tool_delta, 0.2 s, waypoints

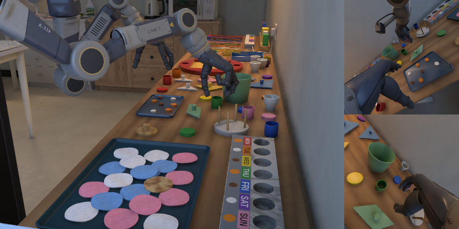R 134 312 1038, 0 100 0, 99 0 13, 44, tips 15 17 124, 23 76 125, 6 76 125, -10 40 66, -21 39 60. L -69 262 1182, 0 100 0, -97 0 22, 96, tips 15 12 123, 21 -106 124, 4 -106 125, -13 -107 122, -28 -104 102. Base. Camera 384, 0 35 94, 100 1 0

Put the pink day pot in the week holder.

R500499499500500500501t500500500i500500500m500500500r500500499l500500499 B500500500
